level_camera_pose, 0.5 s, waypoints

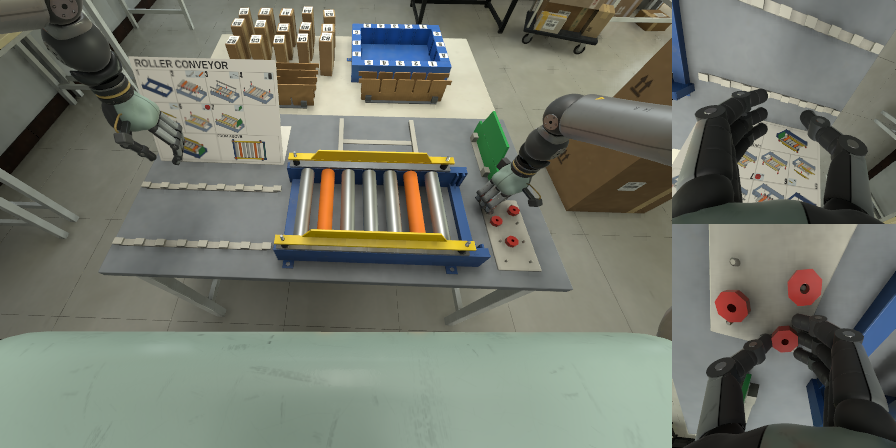R 467 652 447, 0 100 0, -94 0 -35, 26, tips 0 -22 145, 23 18 146, 0 22 147, -23 18 146. L -401 449 446, -1 100 0, -98 -1 -18, 38, tips 0 29 145, 23 -27 147, 0 -27 147, -23 -27 146. Base. Head 0 60. Camera 679, 0 87 50, 100 0 0
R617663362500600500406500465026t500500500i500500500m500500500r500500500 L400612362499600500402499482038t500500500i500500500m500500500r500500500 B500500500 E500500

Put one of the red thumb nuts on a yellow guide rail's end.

R609649360500600500412500453011t500507498i500499500m500494498r500499499 L400612362500600500402500482038r500501500 B499500500 E503500
